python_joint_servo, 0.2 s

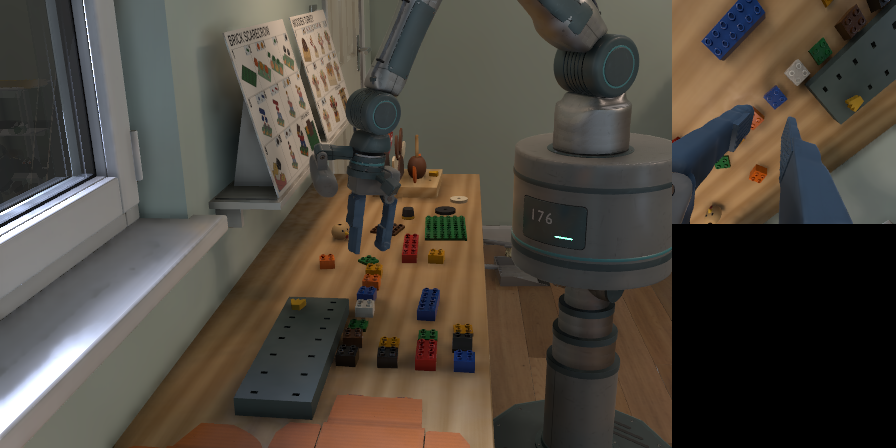R joints 16 42 109 -5 20 101, 561 -158 105, 13 -7 -99, 92 -37 14, 39. Torso joints 193. Base. Camera 1433 776 569, -63 -71 -31, -74 67 -4
arm.servo_j([0.277, 0.738, 1.907, -0.082, 0.352, 1.756])
arm.gripper.move(0.039)
torso.move(0.193)
base.move(0.000, 0.000, 0.000)

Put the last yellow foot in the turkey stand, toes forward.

arm.servo_j([0.210, 0.807, 1.750, -0.113, 0.440, 1.926])
